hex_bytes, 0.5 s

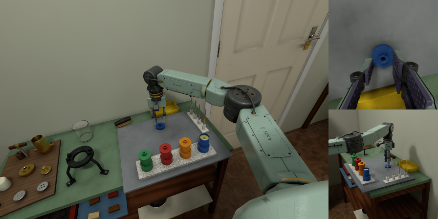R -67 527 626, 0 100 0, -100 0 1, 33. Base. Camera 596, -5 60 80, 100 8 0

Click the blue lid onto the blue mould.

7FE80D939800800800BA6800800800
